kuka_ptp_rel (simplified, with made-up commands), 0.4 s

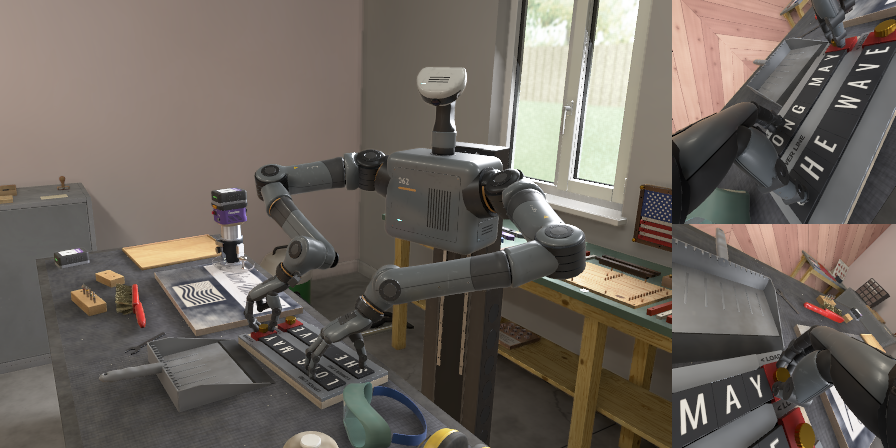R joints 69 57 -89 117 49 -97 139, 538 -178 51, 1 1 -100, 53 -85 0, 19, tips 16 29 123, 25 64 124, 6 64 124, -14 43 56. L joints 57 62 -68 101 -115 42 -160, 544 79 44, 2 -1 -100, -80 61 -2, 96, tips 17 9 122, 29 -106 123, 6 -107 124, -18 -107 121. Torso joints 725. Base. Camera 1368 845 674, -70 -66 -27, -69 73 1

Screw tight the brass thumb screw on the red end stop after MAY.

R: PTP_REL {A1 3.03, A2 -8.74, A3 3.61, A4 -13.86, A5 21.54, A6 -10.59, A7 26.81}
R: GRIP(3.5)
R: SET_thumb({thumb_x 0.2, thumb_y 0.9, thumb_z -0.5})
R: SET_index({index_x 0.0, index_y -1.1, index_z 0.1})
R: SET_middle({middle_x 0.0, middle_y -0.9, middle_z -0.3})
L: PTP_REL {A1 0.12, A2 0.14, A3 0.09, A4 0.19, A5 0.12, A6 0.16, A7 0.04}
SET_torso({t1 -1.8})
